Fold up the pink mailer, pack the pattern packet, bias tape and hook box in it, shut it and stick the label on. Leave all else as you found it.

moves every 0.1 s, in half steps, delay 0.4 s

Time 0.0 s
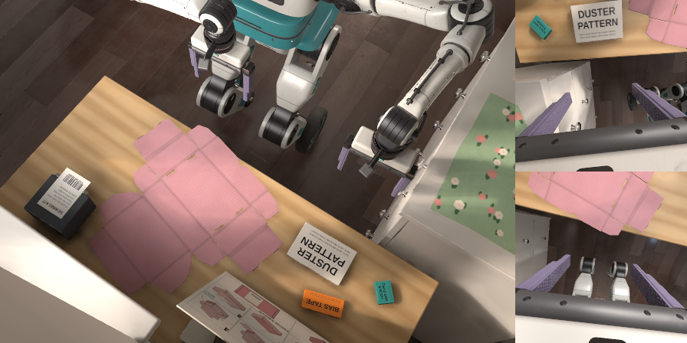C567 R480793432500600500413500548128e418737472 L567796371500600500412500548128e612727432

hold
R500494500 L500494500
R500482500e500482500 L500482500e500482500
R500466500e500464500 L500466500e500464500
R500454500e500456500 L500454500e500456500
R500448500e502454500 L500448500e498454500
R500454500e502456500 L500454500e500456500
R500458502e500458500 L500458500e500458500
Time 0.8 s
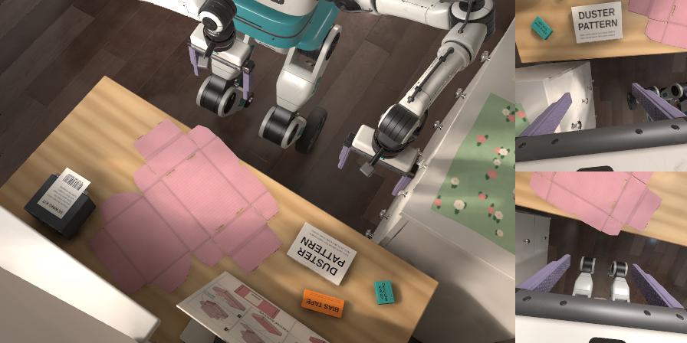C567 R480789432500600500413500548128e418735473 L567793371500600500412500548128e612726432

R500464500e500460500 L500464500e500460500
R500476500e498468499 L500476500e502466500
R500492500
hold
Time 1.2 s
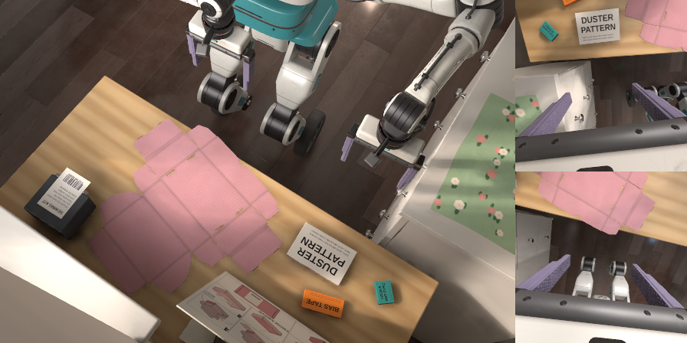C567 R480779432500600500413500548128e418725473 L567782371500600500412500548128e612715432

hold
hold
hold
R460504514
